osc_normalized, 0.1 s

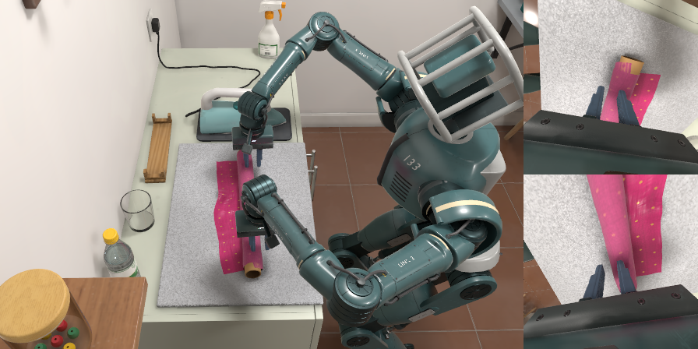R 488 -143 65, 0 1 -100, 100 6 0, 23. L 472 145 66, -1 -1 -100, 100 8 -1, 24. Base. Camera 488 821 1063, -2 -68 -74, -100 2 1

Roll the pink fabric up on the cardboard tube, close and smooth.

[0.063, 0.006, -0.002, 0.000, 0.000, 0.000, 0.57, 0.064, 0.004, 0.000, 0.000, 0.000, 0.000, 0.56, 0.000, 0.000, 0.000]
